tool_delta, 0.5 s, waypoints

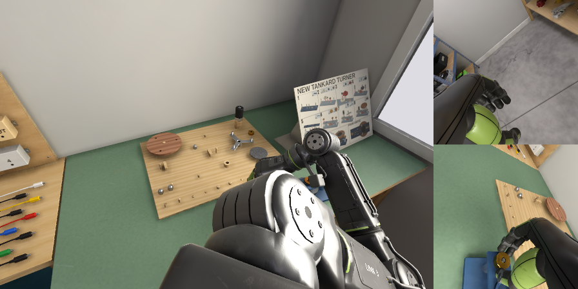R 138 514 390, -3 100 -1, -98 -3 19, 22, tips 11 28 124, 24 65 125, 6 66 126, -10 43 56, -22 42 51. L -374 311 -515, -1 100 0, 91 1 42, 41, tips 15 -19 124, 21 -75 125, 4 -75 125, -13 -75 121, -28 -76 109. Base. Head -70 40. Camera 595, 0 64 77, 100 0 0

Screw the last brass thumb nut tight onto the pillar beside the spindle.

R500499498500500500511t503494500i500506500m500506500r500498508l501498507 L500500500500500500499t500500500i500500500r500500500l500500500 B500500500
